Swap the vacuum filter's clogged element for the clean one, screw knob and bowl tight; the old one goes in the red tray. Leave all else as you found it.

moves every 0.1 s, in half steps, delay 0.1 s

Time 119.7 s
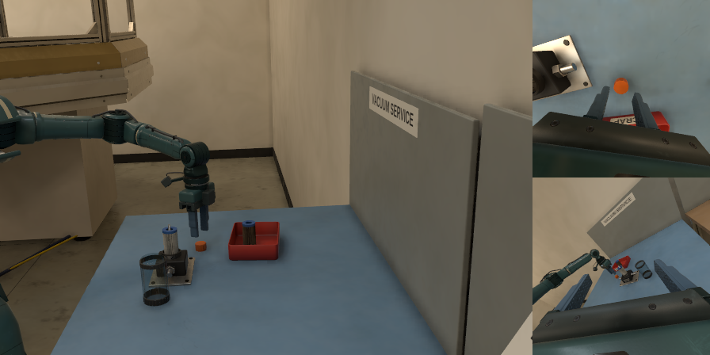C515 R362574503591508541535540415110e265628479 L447635601500600500541500591041e387566644

L500540500
L500526500
L500512500
hold
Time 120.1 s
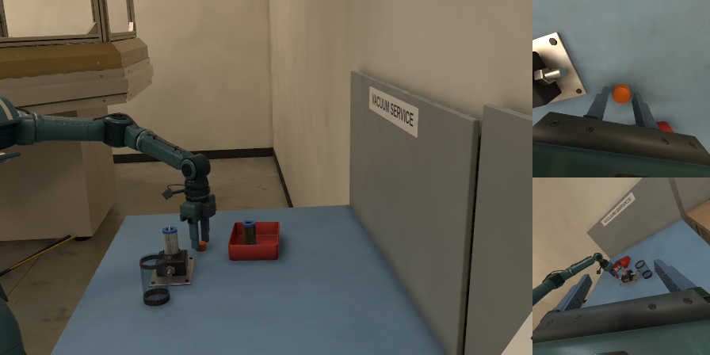C515 R362574503591508541535540415110e265628479 L447641601500600500541500591041e387567643

hold
L500500500500500500478
hold
hold
hold
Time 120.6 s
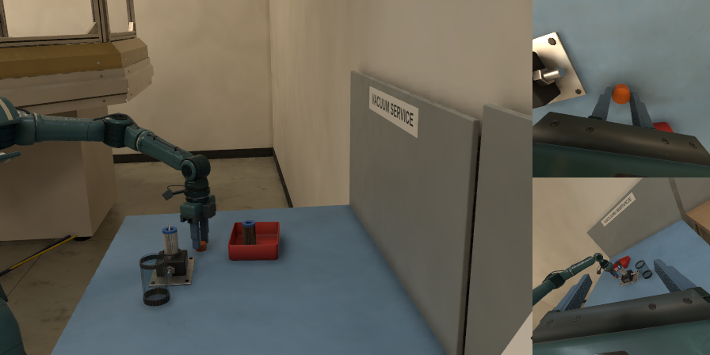C515 R362574503591508541535540415110e265628479 L447641601500600500541500591028e387567642

hold
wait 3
L500486500500488500500
L500468500500474500500
L500444500500456500500
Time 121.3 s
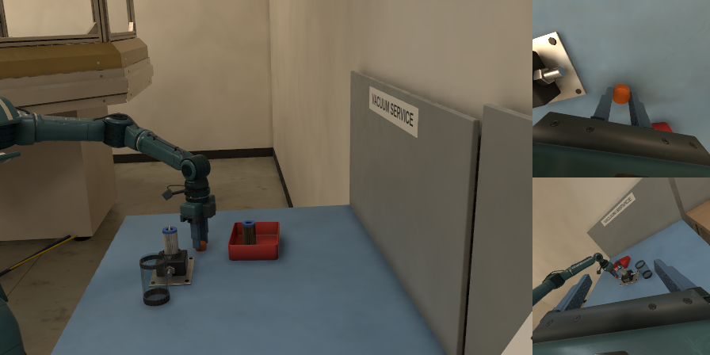C515 R362574503591508541535540415110e265628479 L447638602500600500533500594028e387566643

L499428494500442500500
L497412488500428500500
L492408480500420500500
L488412469500416500500e505472496
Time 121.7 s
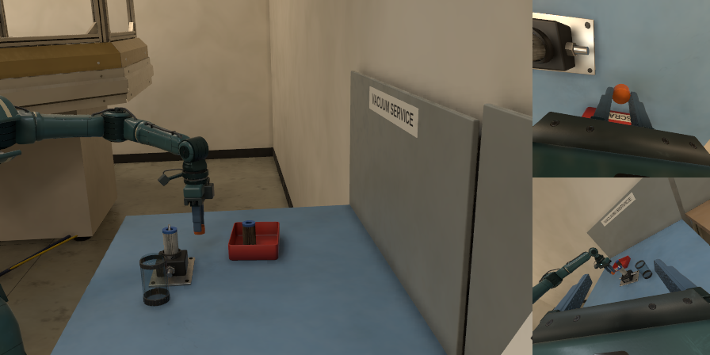C515 R362574503591508541535540415110e265628479 L447621599500600500485500599028e387562645

L485422460500414500500
L480434446500414503500
L477446436500414503500
L474458427500414500500
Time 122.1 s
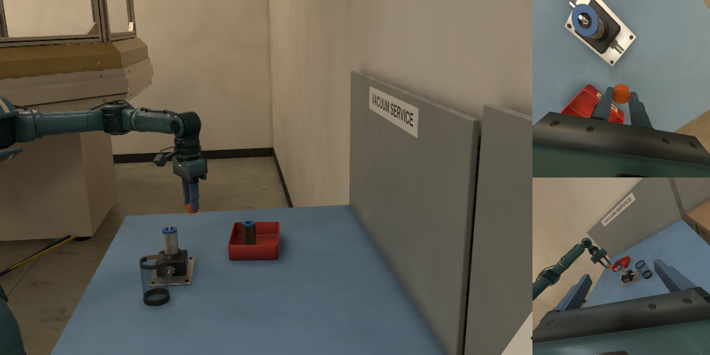C515 R362574503591508541535540415110e265628479 L443608591500600500436500577028e389558641

L471468423500414500500
L473478431500416500500e517490466
L479488443500422500500
L483498456500436500500
